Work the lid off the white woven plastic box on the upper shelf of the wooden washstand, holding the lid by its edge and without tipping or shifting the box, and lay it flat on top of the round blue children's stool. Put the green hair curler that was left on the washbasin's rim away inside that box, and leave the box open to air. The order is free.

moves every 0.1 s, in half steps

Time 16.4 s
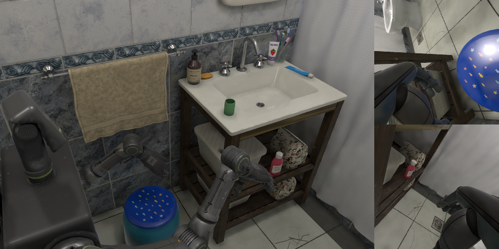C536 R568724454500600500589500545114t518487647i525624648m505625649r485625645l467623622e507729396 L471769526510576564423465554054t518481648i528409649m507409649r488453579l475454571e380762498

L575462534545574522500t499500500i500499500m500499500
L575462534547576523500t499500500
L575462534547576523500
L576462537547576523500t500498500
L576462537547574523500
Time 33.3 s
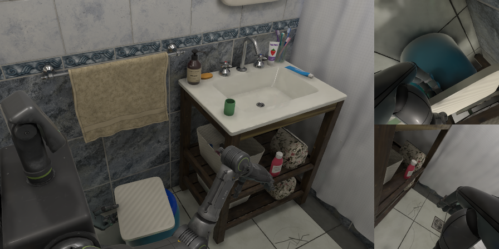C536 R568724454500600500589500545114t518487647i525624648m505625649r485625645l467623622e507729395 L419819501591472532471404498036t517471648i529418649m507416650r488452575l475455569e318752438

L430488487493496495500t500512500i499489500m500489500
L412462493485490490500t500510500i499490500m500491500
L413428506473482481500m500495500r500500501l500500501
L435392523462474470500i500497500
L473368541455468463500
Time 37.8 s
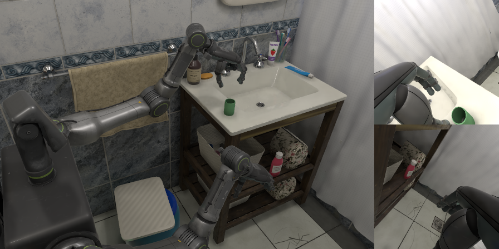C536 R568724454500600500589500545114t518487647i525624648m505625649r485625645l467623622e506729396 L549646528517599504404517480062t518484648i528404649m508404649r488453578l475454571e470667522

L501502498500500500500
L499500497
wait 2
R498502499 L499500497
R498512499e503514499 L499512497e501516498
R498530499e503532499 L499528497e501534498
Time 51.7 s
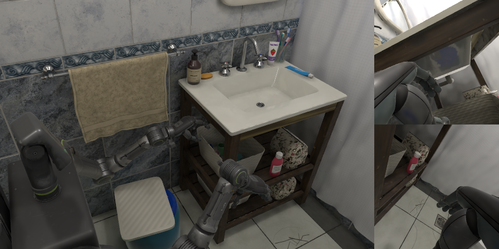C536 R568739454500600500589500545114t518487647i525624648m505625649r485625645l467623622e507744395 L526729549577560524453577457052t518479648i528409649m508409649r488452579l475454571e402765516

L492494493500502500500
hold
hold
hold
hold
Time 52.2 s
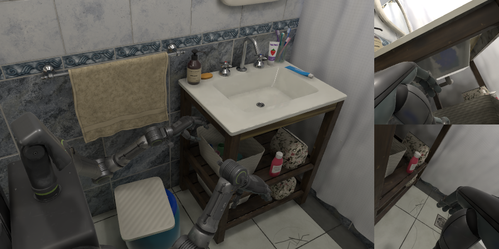C536 R568739454500600500589500545114t518487647i525624648m505625649r485625645l467623622e506744395 L525729549577560523453577457052t518479648i528409649m508409649r488452579l475454571e401765516

hold
hold
hold
hold
hold
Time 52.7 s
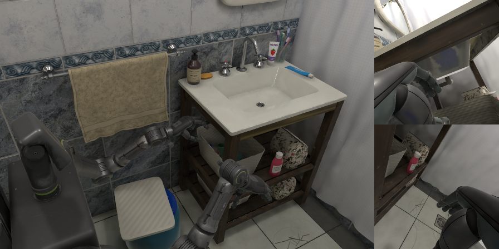C536 R568739454500600500589500545114t518487647i525624648m505625649r485625645l467623622e506744395 L525729549577560523453577457052t518479648i528409649m508409649r488452579l475454571e401765516

done
